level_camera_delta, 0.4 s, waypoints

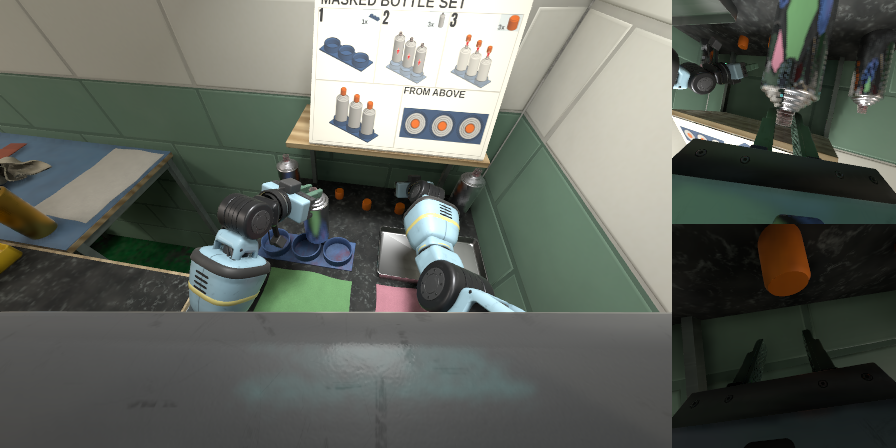R 250 568 638, -1 55 84, -100 0 -2, 50. L -58 400 427, 49 43 76, -84 -1 54, 22. Base. Camera 638, 0 78 63, 100 0 0

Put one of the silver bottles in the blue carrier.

R500500500 L464504472500492499478
